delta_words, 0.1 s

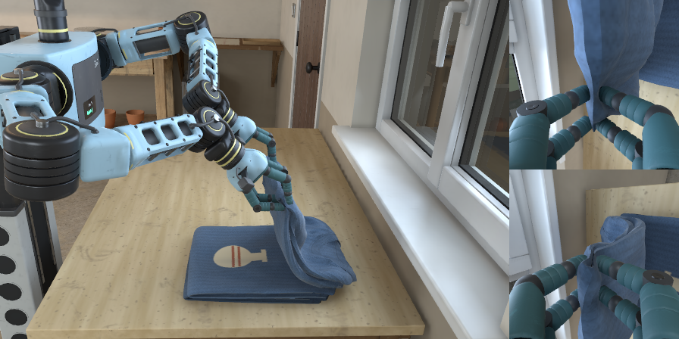R 71 432 809, 73 68 8, -68 73 -6, 3, tips 19 -11 128, 19 8 127, -19 9 128, -19 -11 129. L 50 431 1008, 72 69 8, -68 73 -7, 3, tips 18 10 128, 19 -9 129, -19 -8 129, -19 9 128. Base. Camera 1450, 1 41 91, 100 -3 0

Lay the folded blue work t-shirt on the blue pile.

R left 2 down 2 tipaway 0 close 3t500522488i500470479m500468478r500535476 L left 2 down 2 tipaway 0 close 3t501479488i500533475m500534475r500468476 B500500500
